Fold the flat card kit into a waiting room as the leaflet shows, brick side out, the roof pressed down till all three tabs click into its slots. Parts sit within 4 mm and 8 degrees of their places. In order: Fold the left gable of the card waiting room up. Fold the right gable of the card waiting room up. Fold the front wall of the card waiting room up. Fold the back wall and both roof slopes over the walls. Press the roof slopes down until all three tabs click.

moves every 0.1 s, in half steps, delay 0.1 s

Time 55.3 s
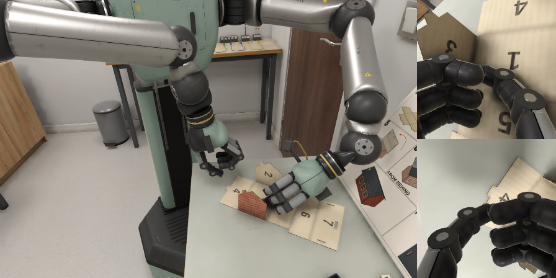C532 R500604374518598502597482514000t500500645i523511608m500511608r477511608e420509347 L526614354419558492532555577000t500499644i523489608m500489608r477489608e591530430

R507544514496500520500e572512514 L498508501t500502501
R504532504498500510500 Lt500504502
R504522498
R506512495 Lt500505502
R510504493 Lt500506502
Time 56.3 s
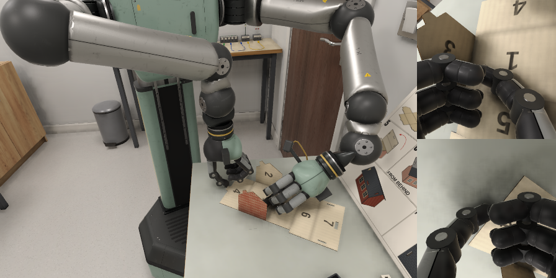C532 R504613375505600501599495514000t500498646i523511608m500511608r477511608e438512350 L527614354419558492532556577000t500498644i523489608m500489608r477489608e591530430

R499482494503496479500t500503499
R496476493504488471500 Lt500509504
R498472492503478470500t500506497
R505470488492466470500t500507497 Lt500509504
R513468487479456475500e459482498 Lt500509504
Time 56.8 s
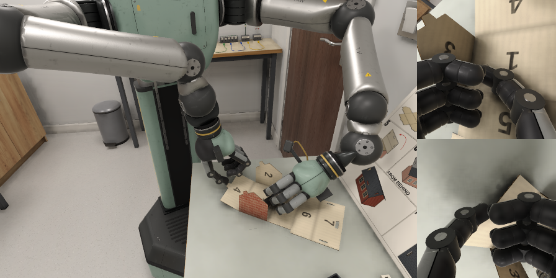C532 R504609374524597505593475526000t500496647i523511608m500511608r477511608e423513347 L527614354419558492532556577000t500499645i523489608m500489608r477489608e591530430

R522470487466448481500t500507496e492474502
R529474486455444486500t500506497e511474504 Lt500509503
R529484486453446486500e508482503 Lt500509503
R522490487455452482500t500501500
R513492491464464482500t500498501
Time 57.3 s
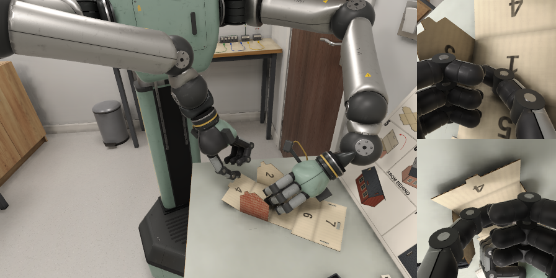C532 R511602369543589486561482577000t500503643i523511608m500511608r477511608e419508347 L526614354419558492532556577000t500499645i523489608m500489608r477489608e591530430

R506496495474476484500t500497502
R503494496481488485500
R500488500486498485500t500498501 Lt500510503
R500492500492500488500
R504498500498500496500
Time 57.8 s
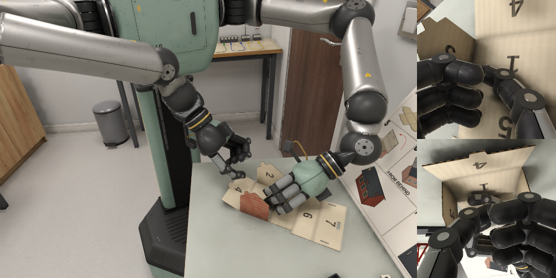C532 R512600368556580477550489586000t500501645i523511608m500511608r477511608e414511346 L526614354419558492532556577000t500500645i523489608m500489608r477489608e591530430

R507502496506500508500
R509502496512500516500
R505502497509500513500
R500500500
Lt500510504
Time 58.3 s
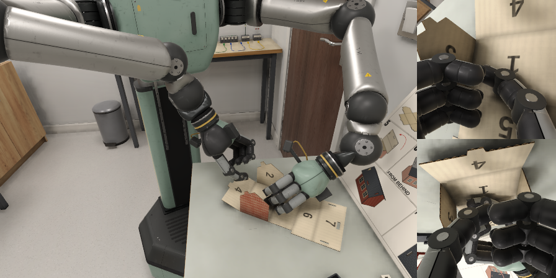C532 R514601367550585482551488585000t500500645i523511608m500511608r477511608e418509347 L526614354419558492532556577000t500500644i523489608m500489608r477489608e591530430

hold
R496498502503502501500
R486498507512514507500e513488503
R476500514521524516500e522480505
R472500516528530520500e520488504
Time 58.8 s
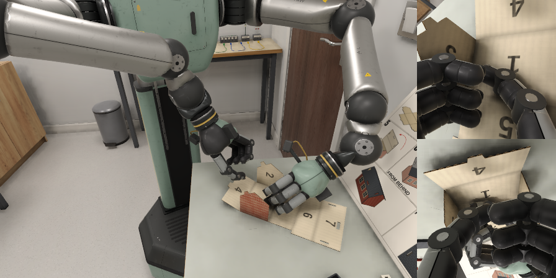C532 R511601368543589485560485579000t500500645i523511608m500511608r477511608e420506347 L526614354419558492532556577000t500500645i523489608m500489608r477489608e591529430

R470502517532536520500e507494501
R468510516538540517500e497506499
R468516516541544515500
R471524514537544511500
R478528511529540505500
